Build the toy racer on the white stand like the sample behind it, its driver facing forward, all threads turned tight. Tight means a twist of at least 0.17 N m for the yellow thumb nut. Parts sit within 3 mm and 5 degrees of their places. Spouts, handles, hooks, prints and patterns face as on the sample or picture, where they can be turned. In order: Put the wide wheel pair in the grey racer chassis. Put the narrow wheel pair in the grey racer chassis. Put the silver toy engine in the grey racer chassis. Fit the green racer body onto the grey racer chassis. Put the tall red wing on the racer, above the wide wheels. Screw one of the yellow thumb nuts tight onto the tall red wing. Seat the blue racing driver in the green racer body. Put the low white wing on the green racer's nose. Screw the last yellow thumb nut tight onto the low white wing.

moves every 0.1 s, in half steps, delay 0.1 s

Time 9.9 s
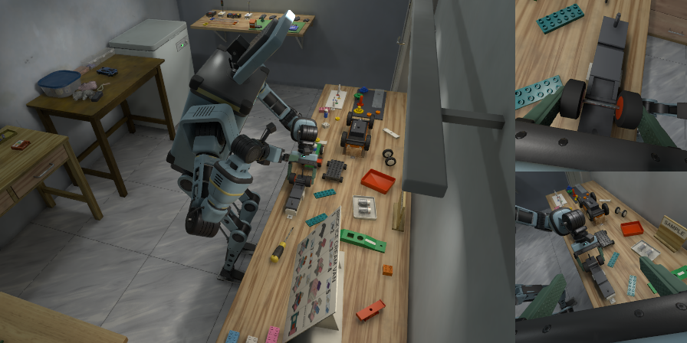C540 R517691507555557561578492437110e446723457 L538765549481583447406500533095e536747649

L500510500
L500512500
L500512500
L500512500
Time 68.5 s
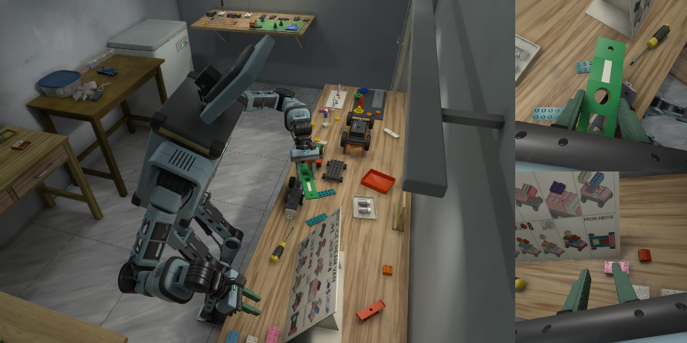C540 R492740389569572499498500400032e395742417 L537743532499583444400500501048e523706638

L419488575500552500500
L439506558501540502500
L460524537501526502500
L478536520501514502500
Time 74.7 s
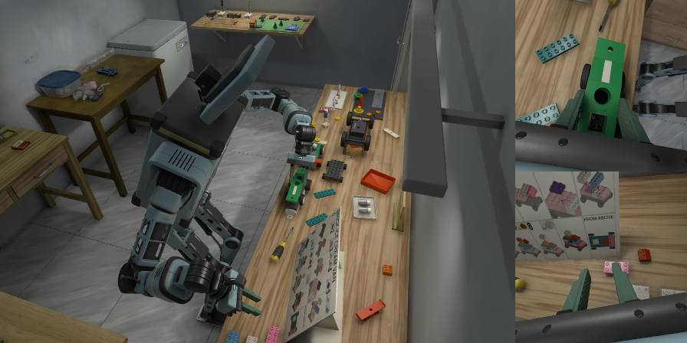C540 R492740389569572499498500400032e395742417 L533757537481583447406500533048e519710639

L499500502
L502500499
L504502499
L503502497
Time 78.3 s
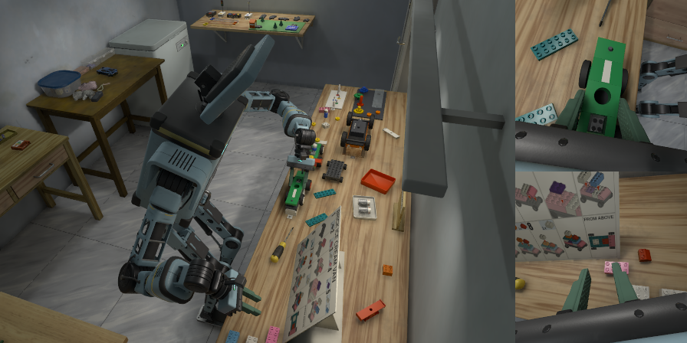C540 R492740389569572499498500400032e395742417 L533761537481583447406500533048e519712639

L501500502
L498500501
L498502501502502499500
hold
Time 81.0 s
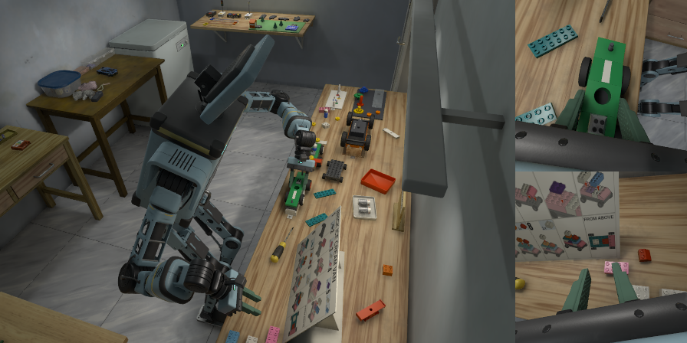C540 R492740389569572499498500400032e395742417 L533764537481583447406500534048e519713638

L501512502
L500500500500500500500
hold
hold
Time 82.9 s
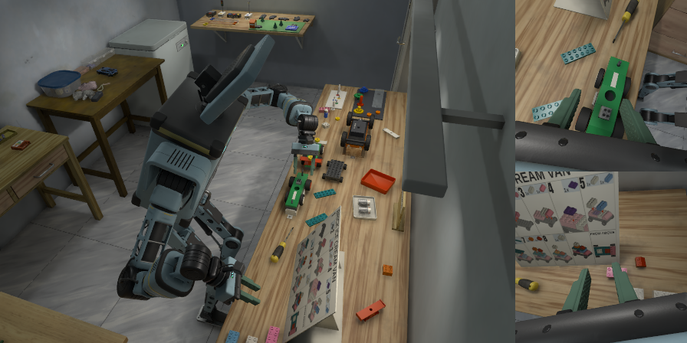C540 R492722389569572498498500400032e400733405 L544741542493579439401502514059e516703646

R500464500 L578398535481458499490e478458533
R500482500 L578398535481458499500e482460525
L578398535481458499500
L571406533483462498500
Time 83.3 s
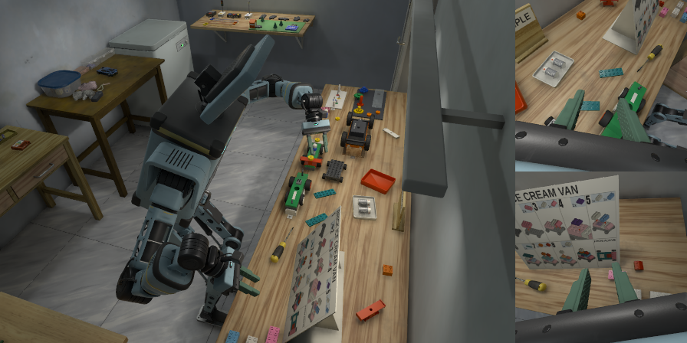C540 R492715389569572498498500400032e401730402 L562716550517568429402502478049e512695652

L562416529485466498500
L547438523489474499500
L531460515494482500500
L516482506
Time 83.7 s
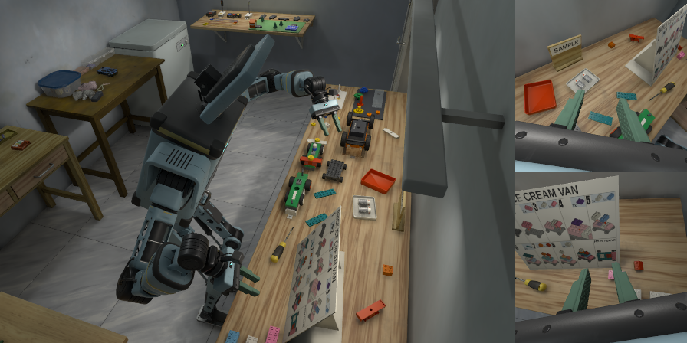C540 R492715389569572498498500400032e401730402 L573702555532562428409500459049e511692653

hold
L500500500
hold
hold
B501500495
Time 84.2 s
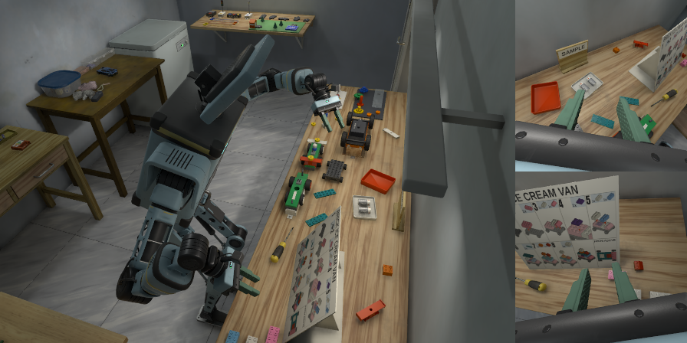C540 R492715389569572498498500400032e401730402 L574701555533562429409500458049e512692652

B502501487
B504502477
R502500499 B506503468
B507504459
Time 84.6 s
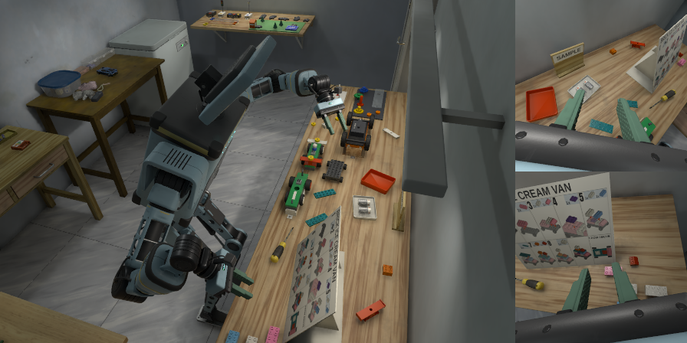C540 R485715386569572494492500400032e395730405 L576701546528562427407500464049e521692647

B508504451
B510504444
B511505437
B512505432
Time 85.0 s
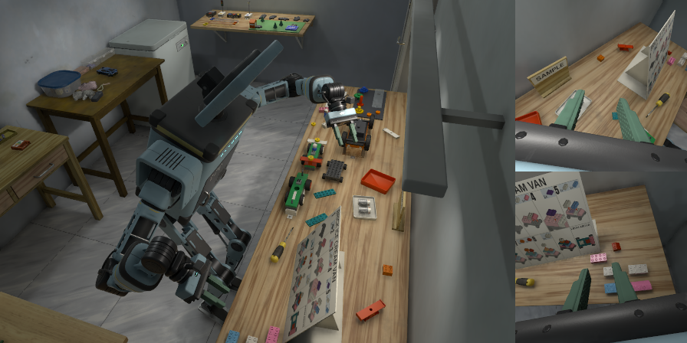C540 R465715379567572483475500403032e379730413 L582701523516562423402500480049e543692632

B513506427
B514506423
B514506421
B514506418
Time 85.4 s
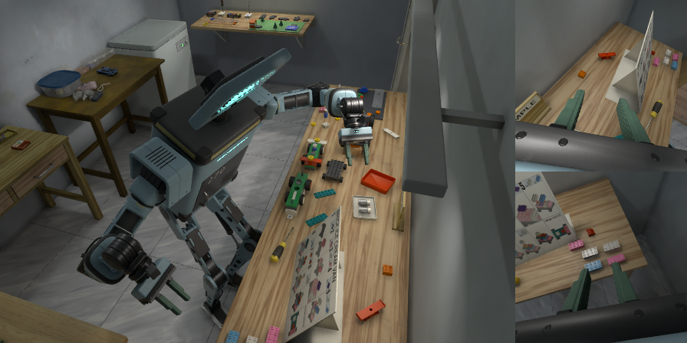C540 R436715376561572468454500411032e360730428 L582701489498562422400500503049e570692604

B514506418
B514506419
B514506421
B513506425
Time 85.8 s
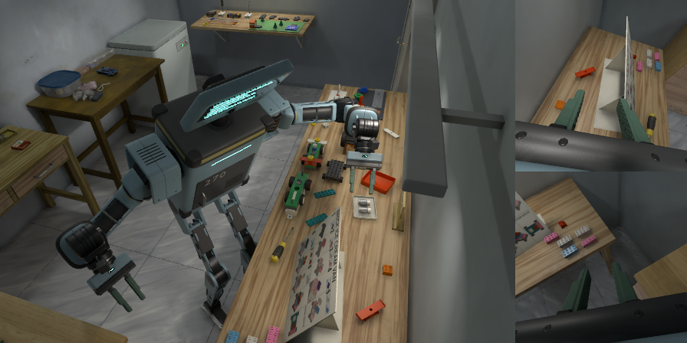C540 R405715380552572454434500425032e344730449 L574701454479562424404500527049e590692568

B513506428
B512505433
B511505439
B509504445
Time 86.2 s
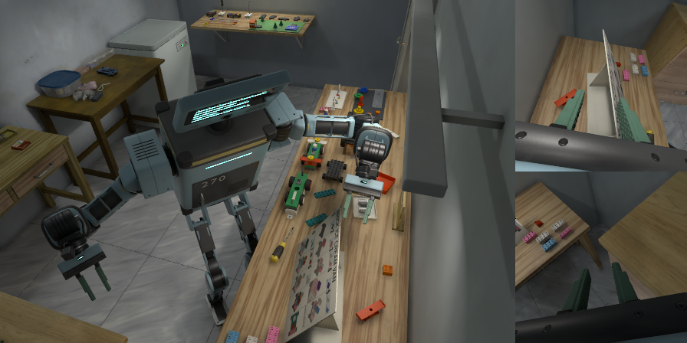C540 R381715389541572445420500440032e335730469 L561701427464562430411500546049e600692536

B508504454
B507503462
B505502471
B503501480
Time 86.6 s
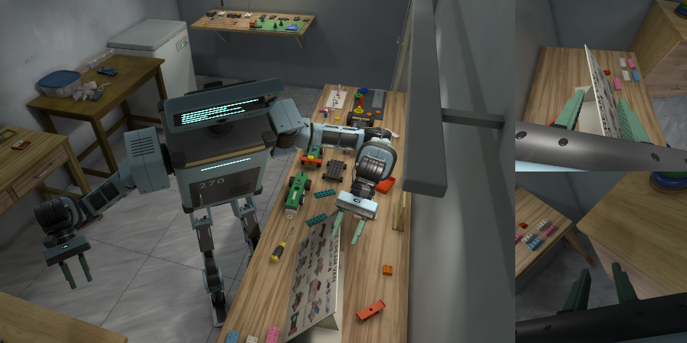C540 R367715396534572440413500450032e331730481 L551702412456562435417500556049e603692516

B502501489
hold
hold
hold
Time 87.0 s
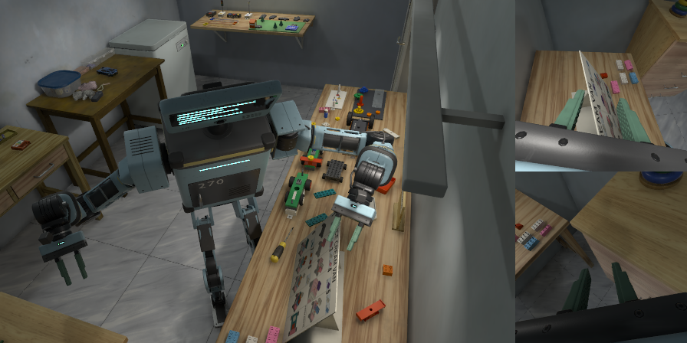C540 R365715397533572440412500452032e331730483 L550701410455562436419500558049e603692513

hold
hold
hold
L513506501507506494500
L527514501513512486500
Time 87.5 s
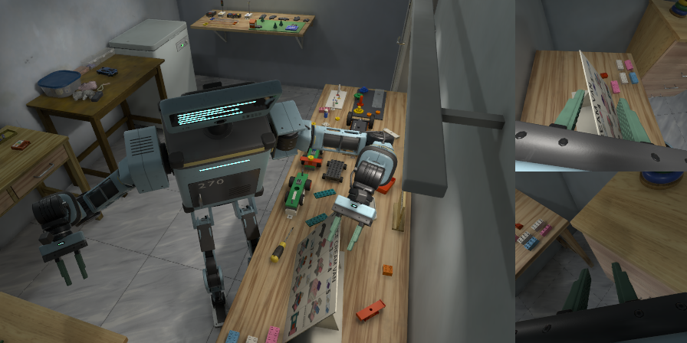C540 R365715397533572440412500452032e331730483 L551702410455564438419501559049e603692512

L544524501521520476500
L556532502527526470500
L563532502533530467500
L565534503532530465500
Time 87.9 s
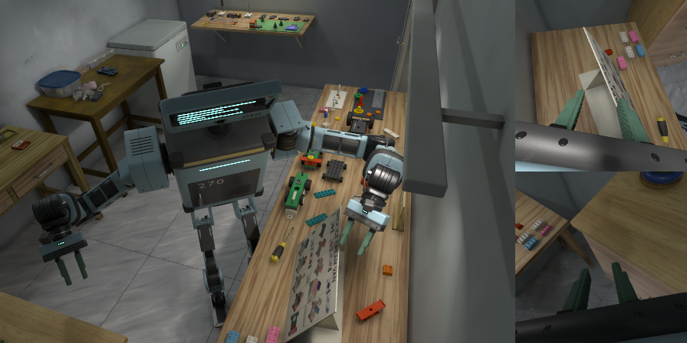C540 R365715397533572440412500452032e331730483 L562708411460582459432504573049e601690502

L565536502531530463500
L560542499531530463500
L552552494527524470500
L544568488519516478500
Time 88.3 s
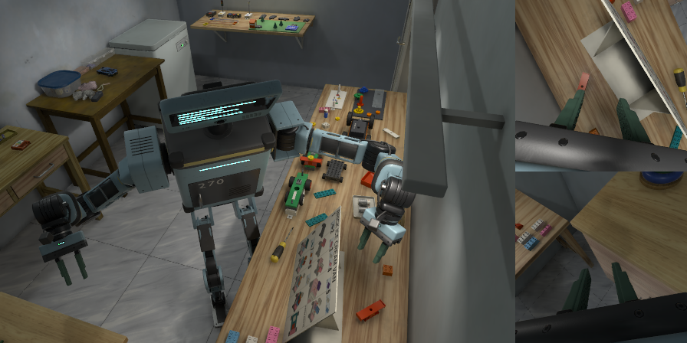C540 R365715397533573440412500452032e331730483 L576719410479597488451500587049e596688490

L532592479509508487500
L516612475
L507620471500500500500
L505620472
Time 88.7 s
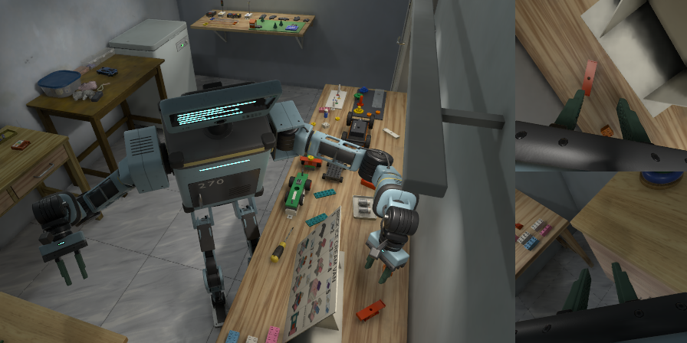C540 R365715397533572440412500452032e331730483 L579739405482598491454499589049e593696486

L503610472
L502596477
L502572483
L501548487
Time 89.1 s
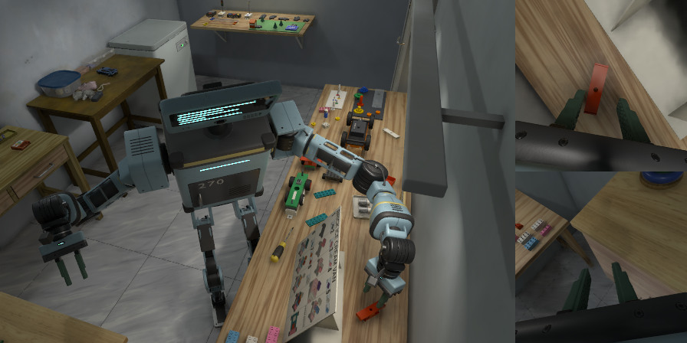C540 R365715397533572440412500452032e331730483 L580761400481598491454499589049e589704482

L500522494
hold
hold
hold
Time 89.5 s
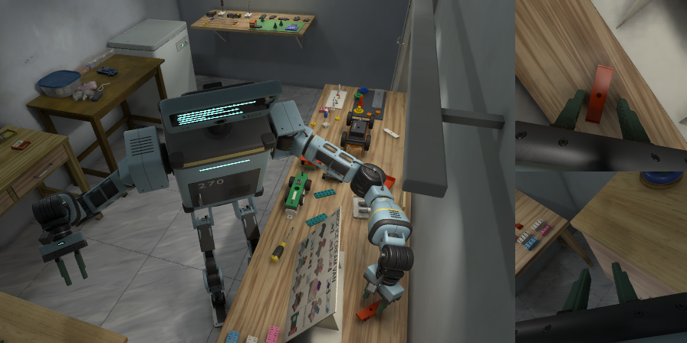C540 R365715397533572440412500452032e331730483 L580763399482598491453500589049e588705481

L501518496500502500500
L500536494498504501500
L498540494
L499532498
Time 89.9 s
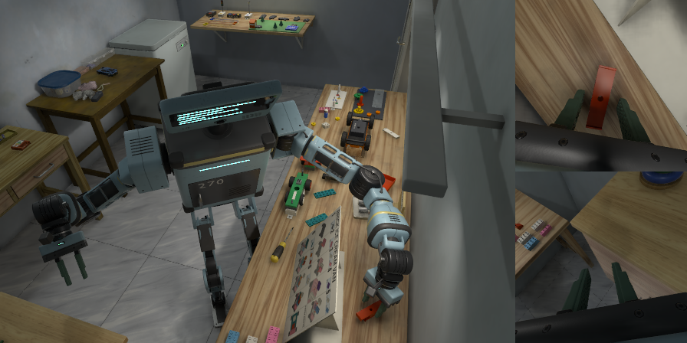C540 R365715397533573440412500452032e331730483 L580769398481598490455500589049e587707480

L500518500
hold
L500500500
L500500500500500500468
hold
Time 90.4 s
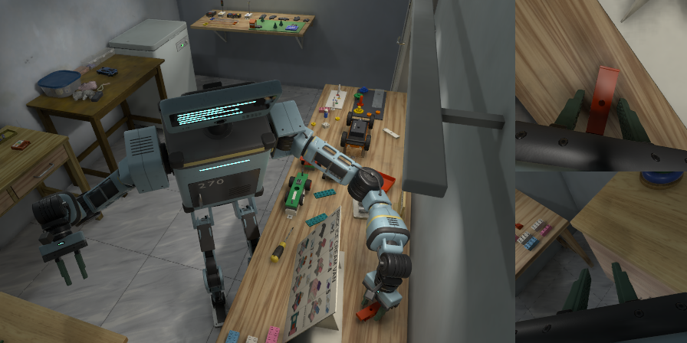C540 R365715397533572440412500452032e331730483 L580771398481598490455501589049e586708480

hold
hold
hold
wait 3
L498476501
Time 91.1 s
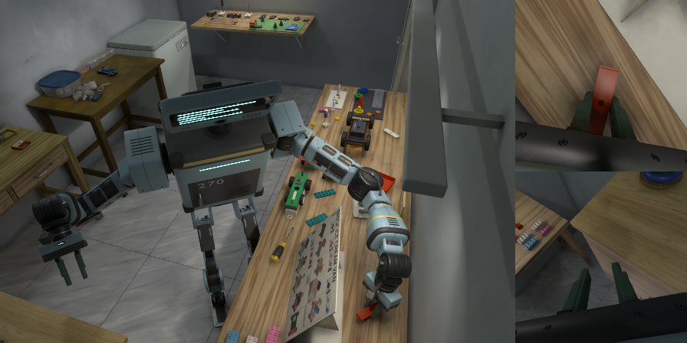C540 R365715397533572440412500452032e331730483 L580771398481598490455500589025e586708480

L494448502
L488416503
L485396504
L485382504e515448500
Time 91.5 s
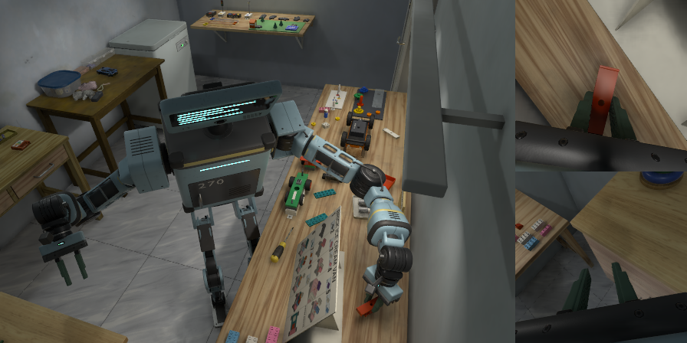C540 R365715397533572440412500452032e331730483 L578758399481598490455501589025e589702481

L483378505
L483376505
L483376505
L483376505
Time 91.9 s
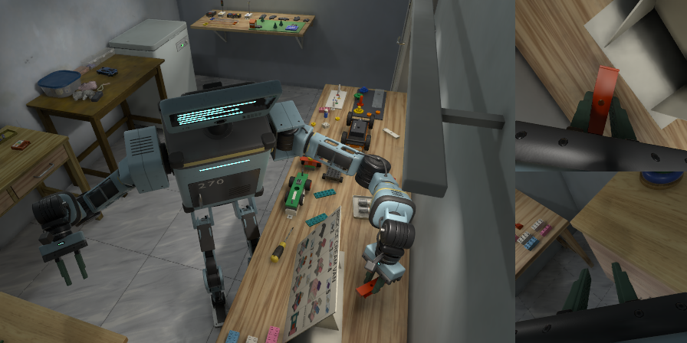C540 R365715397533572440412500452032e331730483 L574728400481598490455501589025e591691480

L480378503
L470394506
L458416505500496500500e493450487
L438446506500478500500e497460497
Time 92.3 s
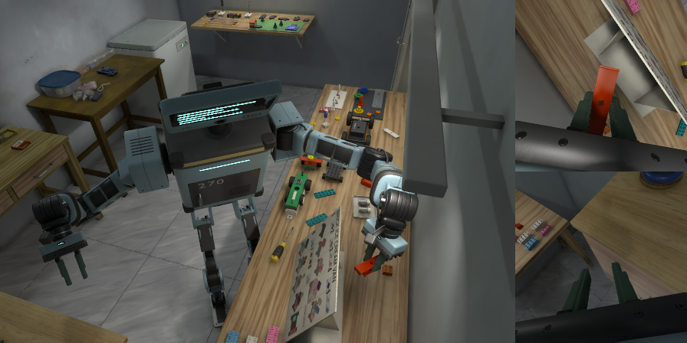C540 R365715397533572440412500452032e331730483 L569707401481598490455501589025e589680477

L417472507502460499500e495478495
L395494509500450500500
L383508510500446500500
L379512511501444502500
